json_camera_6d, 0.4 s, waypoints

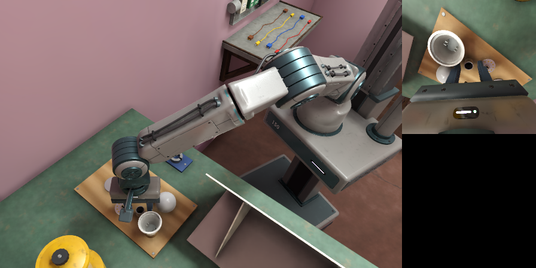R -159 194 744, -8 65 75, -100 -1 -9, 40. Camera 738, 9 -65 -75
{"arm": {"position": [-0.159, 0.194, 0.744], "rotation": [0.050, 0.758, -0.650, -0.996, -0.012, -0.091], "gripper": 0.040}}

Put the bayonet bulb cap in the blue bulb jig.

{"arm": {"position": [-0.159, 0.190, 0.741], "rotation": [0.033, 0.758, -0.651, -0.997, -0.025, -0.079], "gripper": 0.007}}
